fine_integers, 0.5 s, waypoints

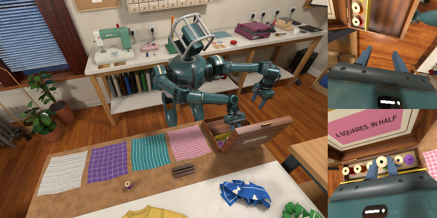R 532 136 99, 64 0 -77, -1 -100 -1, 25. L 419 313 201, -1 0 -100, -100 0 1, 59. Base. Camera 979 -374 864, -71 13 -69, 24 97 -6
53164,13606,9887,-29496,176,-10684,2535,41874,31326,20102,22145,-22252,-118,5860,0,0,0

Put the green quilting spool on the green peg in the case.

53150,13559,9365,-29489,167,-10684,2049,41865,31340,20109,22047,-22231,60,5860,7,23,0
